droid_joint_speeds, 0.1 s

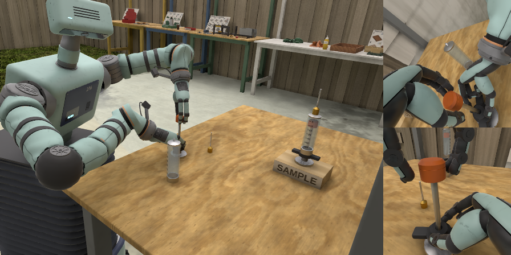R joints 83 56 -66 133 51 -85 159, 512 -6 40, 19 70 -69, 97 -26 0, 13, tips 17 21 104, 16 56 106, 5 38 53. L joints 112 56 -67 110 110 -74 49, 512 2 135, -1 0 -100, -57 82 1, 35, tips 12 -15 105, 20 -63 105, 6 -63 106. Torso joints 112. Base. Camera 770 -837 480, -23 89 -39, 96 27 5

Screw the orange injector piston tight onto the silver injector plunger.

[0.00, 0.00, 0.00, 0.00, 0.00, 0.00, 0.00, 1.00, 0.000, 0.000, 0.000, 0.000, 0.000, 0.000, 0.000, 0.000, 0.000, 0.72, -0.23, -0.69, 0.18, -0.27, -0.75, 2.72, 0.67, 0.000, -0.039, 0.000, 0.000, 0.040, 0.000, 0.000, 0.040, 0.000, 0.000, 0.000, 0.000, 0.00]
